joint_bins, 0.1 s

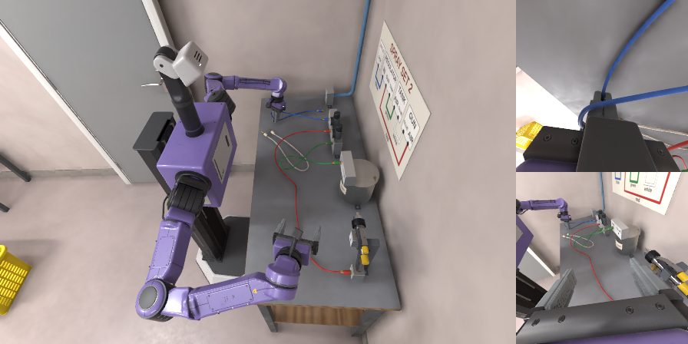R joints 149 97 43 111 122 86 -94, 438 -286 329, 16 89 -42, 99 -16 4, 94. L joints 112 122 56 110 -64 -106 80, 249 538 31, -12 -17 -98, 81 -58 0, 6. Torso joints 734. Base. Camera 461 -667 1080, -19 60 -77, 98 15 -12

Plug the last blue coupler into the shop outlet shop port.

128 128 128 128 128 128 128 255 128 128 128 128 128 128 128 1 128 128 128 128
